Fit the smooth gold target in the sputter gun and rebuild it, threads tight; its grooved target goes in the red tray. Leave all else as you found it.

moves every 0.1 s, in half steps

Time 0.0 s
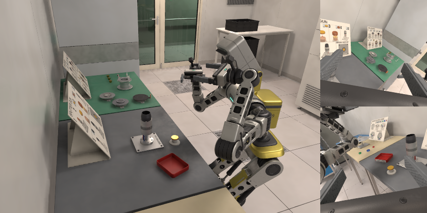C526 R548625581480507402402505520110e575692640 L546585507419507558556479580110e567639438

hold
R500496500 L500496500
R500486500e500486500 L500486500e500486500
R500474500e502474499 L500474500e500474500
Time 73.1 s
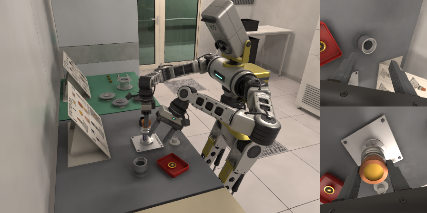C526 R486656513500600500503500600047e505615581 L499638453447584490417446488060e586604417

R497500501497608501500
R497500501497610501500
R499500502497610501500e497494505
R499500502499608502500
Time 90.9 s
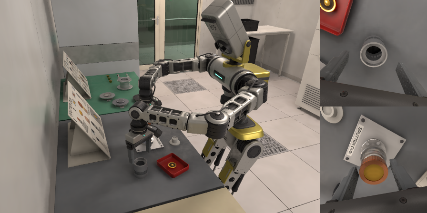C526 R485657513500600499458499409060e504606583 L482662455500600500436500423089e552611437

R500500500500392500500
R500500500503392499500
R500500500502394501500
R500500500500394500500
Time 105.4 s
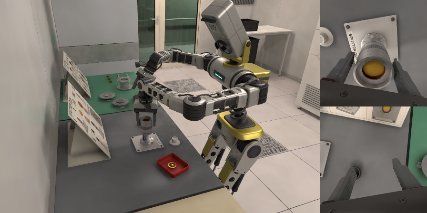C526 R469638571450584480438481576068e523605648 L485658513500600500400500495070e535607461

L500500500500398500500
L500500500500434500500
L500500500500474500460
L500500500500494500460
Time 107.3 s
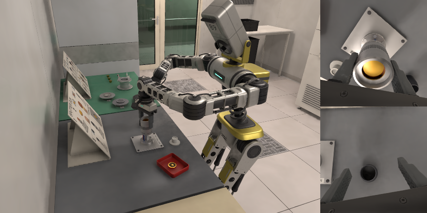C526 R475660562451584477450495586087e522615645 L485658513500600500438500579058e535606461

R516550479490510497500 L502500501500612500500
R511532488494506499500 L503500499500612500500
R506514494 L503500499500612500500
R501504498 L501500498500612500500
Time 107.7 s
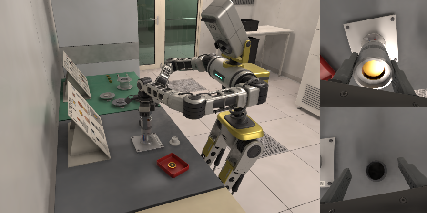C526 R477668559451583475455500589087e522620643 L485658513500600500517500599058e535605461

L501500498500612500500
L501500498500610500500
L501500498500610500500
L501500498500612500500
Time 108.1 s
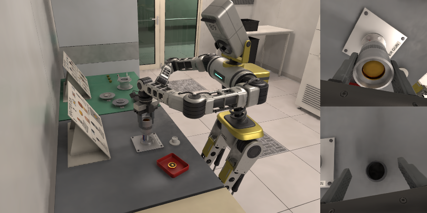C526 R477668559451583475455500589087e522620643 L485658513500600500584500554058e535605461

L501500498500612500500
L501500498500610500500
L501500498500610500500
L499500497500612500500
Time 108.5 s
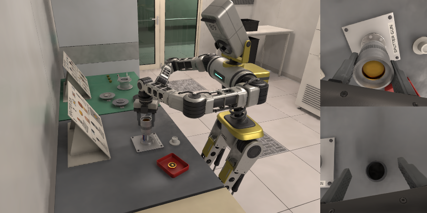C526 R477668559451583475455500589087e522620643 L485658513500600500597500474058e535604461

L499500497500612500500
L499500497500610500500
L499500497500610500500
L499500497500612500500
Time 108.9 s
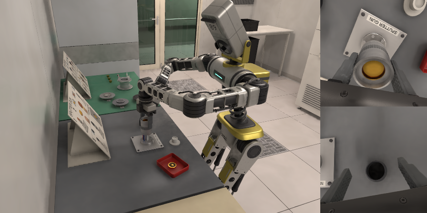C526 R477668559451583475455500589087e522620643 L486658513500600500546500411058e535604461

L499500497500612500500
L498500499500610500500
L498500499500610500500
L498500499500604500500
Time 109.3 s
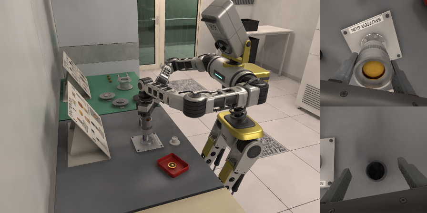C526 R477668559451583475455500589087e522620643 L486658513500600500465500406058e535604460

L498500499500566500500
hold
hold
hold
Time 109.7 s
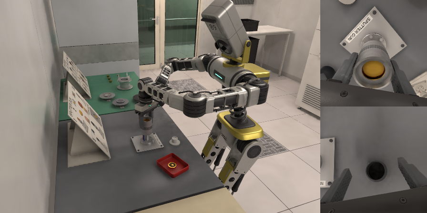C526 R477668559451583475455500589087e522620643 L486658513500600500440500420058e535604460

L500500500500498500512
L500500500500490500500
L500500500500452500500
L500500500500414500500
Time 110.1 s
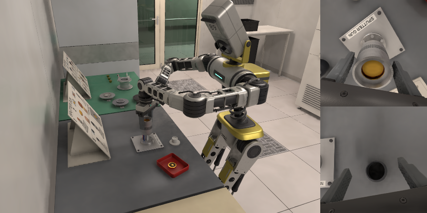C526 R477668559451583475455500589087e521620643 L485658513500600500461500408070e535604460

L500500500500396500500
L499500502500394500500
L499500502500392500500
L500500500500392500500
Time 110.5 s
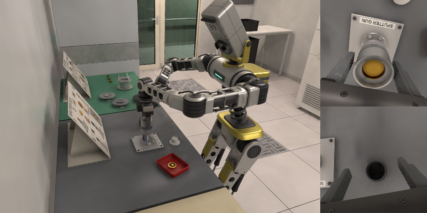C526 R477668559451583475455500589087e522620643 L485658513500600499539500408070e535604461

L500500500502392501500
L500500500502394501500
L500500500500394500500
L500500500500392500500
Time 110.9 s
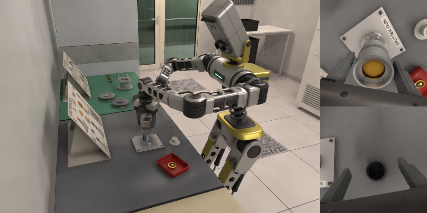C526 R477668559451583475455500589087e522620643 L485658513500600500593500463070e535604461

L500500500500392500500
L500500500500400500500
L500500500500436500500
L500500500500474500460
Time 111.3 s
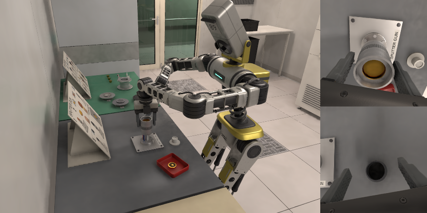C526 R477668559451583475455500589087e522620643 L485658513500600500598500521070e535605461

L500500500500492500460
L500500500500498500460
hold
L502500501500500500500
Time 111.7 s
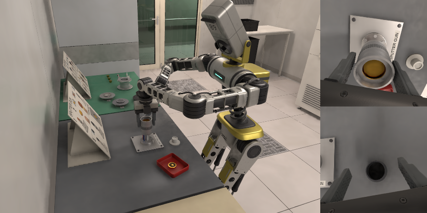C526 R477668559451583475455500589087e522620643 L485658513500600500597500523057e535605461

L502500501500500500460
L500500500500500500490
L500500500500500500490
L500500500500500500490
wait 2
R500506500500500500497 L500500500500538500500
R500516500500500500494 L500500500500578500500
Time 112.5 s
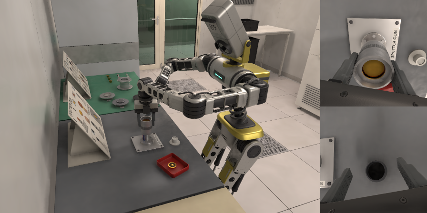C526 R477669559451583475455500589081e522620643 L485658513500600500600500504058e535605461

R500528500 L500500500500594500500
R500538500 L500502500500592500500
R500542500 L500500500500580500500
R500542500 L500500500500568500500
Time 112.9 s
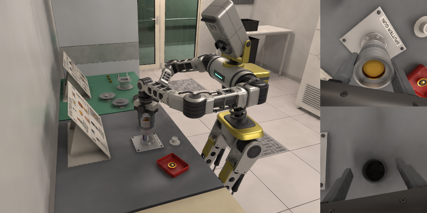C526 R477677559451583475455500589081e522623643 L485658513500600500583500444058e535604461

R500532500 L500500500500564500500
R500520500 L500500500500564500500
R500508500 L500500500500566500500
R500504500 L502500501500562500500
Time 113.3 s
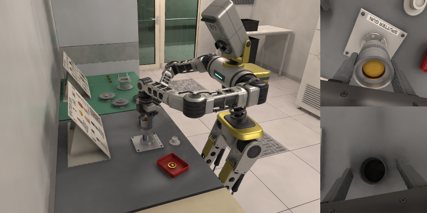C526 R477681559451583475455500589081e523625642 L485659513500600500550500413058e535604461

L501500498500540500500
hold
hold
R501498498500500500460
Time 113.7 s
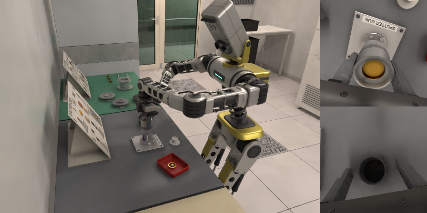C526 R477681559451583475455500589079e523625642 L485659513500600500540500408058e535604461

R501498498500500500460
R500500500500500500460
R500500500500500500490
R500500500500500500490
R500500500500500500490
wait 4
L501500498500502500526
hold
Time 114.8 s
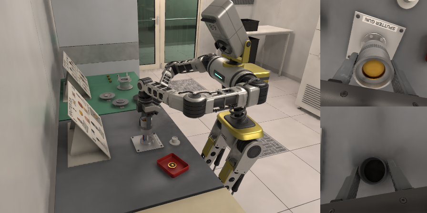C526 R477681559451583475455500589051e523625642 L485659513500600500540500408058e535604461

hold
hold
R500494500 L499496502
R501482498e495486502 L500486500
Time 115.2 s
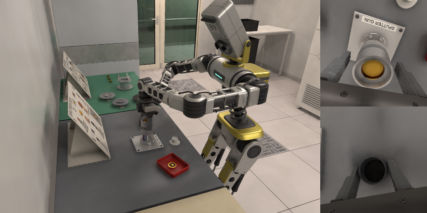C526 R477681559451583475455500589051e523625642 L485658513500600500539500408084e535604460

R501460489500498500500 L500470500
R504436475500492500500 L500452500
R508420459500488500500 L502444492501498503500
R509414444500484500500 L506448476501494507500
